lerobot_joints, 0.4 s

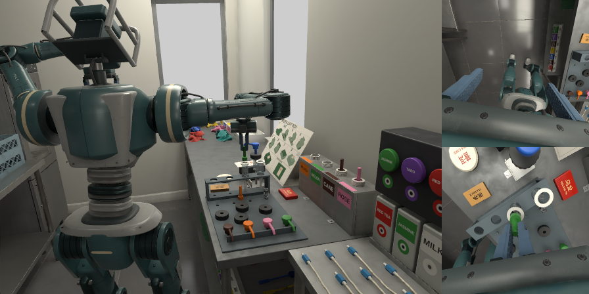R joints 94 80 -96 105 90 -87 30, 401 -422 233, 0 0 -100, -8 -100 0, 11. L joints 142 41 -102 112 134 -97 70, 322 144 487, 0 0 -100, 0 -100 0, 110. Torso joints 478. Base. Camera -817 -430 595, 96 9 -28, 8 -100 -5
{"right_j1.pos": 93.6, "right_j2.pos": 80.2, "right_j3.pos": -96.2, "right_j4.pos": 105.4, "right_j5.pos": 89.9, "right_j6.pos": -87.5, "right_j7.pos": 30.1, "right_grip.pos": 10, "left_j1.pos": 141.8, "left_j2.pos": 40.8, "left_j3.pos": -102.0, "left_j4.pos": 112.0, "left_j5.pos": 134.2, "left_j6.pos": -97.1, "left_j7.pos": 69.8, "left_grip.pos": 100, "t1.pos": 477.7, "forward.pos": 0.0, "left.pos": 0.0, "turn_left.pos": 0.0}

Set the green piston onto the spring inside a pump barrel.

{"right_j1.pos": 92.7, "right_j2.pos": 80.1, "right_j3.pos": -96.6, "right_j4.pos": 105.4, "right_j5.pos": 89.5, "right_j6.pos": -86.3, "right_j7.pos": 30.1, "right_grip.pos": 8, "left_j1.pos": 141.8, "left_j2.pos": 40.8, "left_j3.pos": -102.0, "left_j4.pos": 112.0, "left_j5.pos": 134.2, "left_j6.pos": -97.1, "left_j7.pos": 69.8, "left_grip.pos": 100, "t1.pos": 477.7, "forward.pos": -0.2, "left.pos": -0.1, "turn_left.pos": 0.0}
